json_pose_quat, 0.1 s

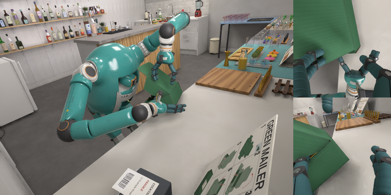R 484 -44 878, 0 96 -28, 99 -3 -12, 126, tips 0 -83 142, 12 74 146, -12 74 147. L 427 -10 979, -8 -10 -99, 100 1 -9, 79, tips 0 49 145, 12 -48 146, -12 -45 146. Base. Camera 915 -679 1326, -60 65 -47, 77 63 -11
{"right": {"position": [0.484, -0.044, 0.878], "rotation": [0.452, -0.598, -0.529, -0.396], "gripper": 0.126, "thumb": [0.000, -0.083, 0.142], "index": [0.012, 0.074, 0.146], "middle": [-0.012, 0.074, 0.147]}, "left": {"position": [0.427, -0.010, 0.979], "rotation": [0.006, 0.700, 0.711, -0.066], "gripper": 0.079, "thumb": [0.000, 0.049, 0.145], "index": [0.012, -0.048, 0.146], "middle": [-0.012, -0.045, 0.146]}, "base": [0.000, 0.000, 0.000]}

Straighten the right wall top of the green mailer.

{"right": {"position": [0.489, -0.047, 0.879], "rotation": [0.453, -0.600, -0.526, -0.398], "thumb": [0.000, -0.071, 0.148], "middle": [-0.012, 0.074, 0.146]}, "left": {"position": [0.439, -0.010, 0.949], "rotation": [0.020, 0.699, 0.714, -0.047], "gripper": 0.080, "thumb": [0.000, 0.050, 0.145], "index": [0.012, -0.046, 0.146], "middle": [-0.012, -0.048, 0.147]}}
